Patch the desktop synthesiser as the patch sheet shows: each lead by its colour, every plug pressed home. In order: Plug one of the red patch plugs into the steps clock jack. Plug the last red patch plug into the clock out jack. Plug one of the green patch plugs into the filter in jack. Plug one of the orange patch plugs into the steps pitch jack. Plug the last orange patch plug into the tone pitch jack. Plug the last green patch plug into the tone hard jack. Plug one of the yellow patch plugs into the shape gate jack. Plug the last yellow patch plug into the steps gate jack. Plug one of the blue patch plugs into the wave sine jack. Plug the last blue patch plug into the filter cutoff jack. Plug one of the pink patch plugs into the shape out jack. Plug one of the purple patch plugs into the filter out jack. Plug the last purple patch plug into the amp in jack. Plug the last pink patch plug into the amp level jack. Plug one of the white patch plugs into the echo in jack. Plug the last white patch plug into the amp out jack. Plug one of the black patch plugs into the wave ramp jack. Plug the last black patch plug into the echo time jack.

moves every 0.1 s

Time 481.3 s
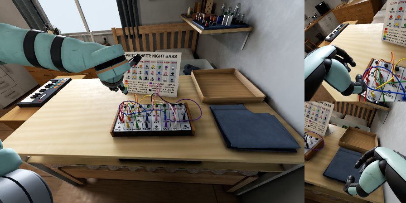C541 R611564284451586511521500598012t515522591i514557592m505536562e625530183 L461565341517596523582499443013t514478590i515443591m506463562e404508296 E524532

L439502518486519514500e455539480
L439503519487518514500e465534480
L440504520488517514500
L441505520490516514500
L442505520492515514500
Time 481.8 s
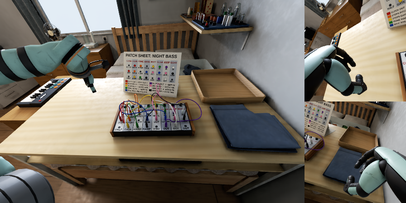C541 R611564284451587510521500598012t515522591i514557592m505536562e625530183 L428568350496600495558499418013t514478590i515443591m506463562e386526284 E524532

L449505518494513513500
L458504515495511512500
L468503510497508509500
L477502507499505506500
L487500503
